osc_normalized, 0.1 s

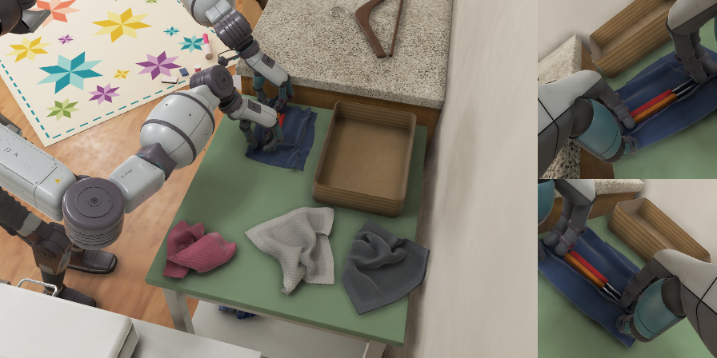R 735 145 30, 0 0 -100, 98 20 0, 15, tips 22 41 153, 30 76 155, 6 76 154. L 728 308 33, -1 0 -100, -100 3 1, 15, tips 21 -40 153, 30 -76 155, 6 -75 154. Camera 1004 -855 1079, -16 63 -76, 97 23 -1

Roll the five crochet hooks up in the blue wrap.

[0.000, 0.000, -0.004, 0.000, 0.000, 0.000, 0.74, 0.000, 0.000, 0.000, 0.000, 0.000, 0.000, 0.000, 0.000, 0.000, 0.000, 0.000, -0.004, 0.000, 0.000, 0.000, 0.75, 0.000, 0.000, 0.000, 0.000, 0.000, 0.000, 0.000, 0.000, 0.000]
